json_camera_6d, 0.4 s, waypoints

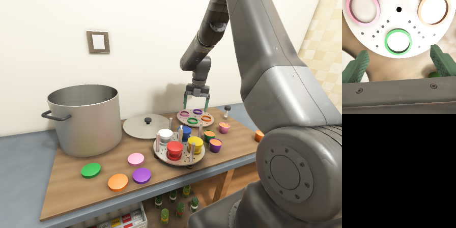R 126 -31 846, -7 89 44, 97 17 -19, 96. Base. Camera 451, 7 -89 -45
{"arm": {"position": [0.126, -0.031, 0.846], "rotation": [0.248, -0.415, 0.875, 0.966, 0.168, -0.194], "gripper": 0.096}, "base": [0.000, 0.000, 0.000]}

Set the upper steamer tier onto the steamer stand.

{"arm": {"position": [0.143, -0.045, 0.895], "rotation": [0.351, -0.402, 0.846, 0.934, 0.216, -0.284], "gripper": 0.096}, "base": [0.000, 0.000, 0.000]}
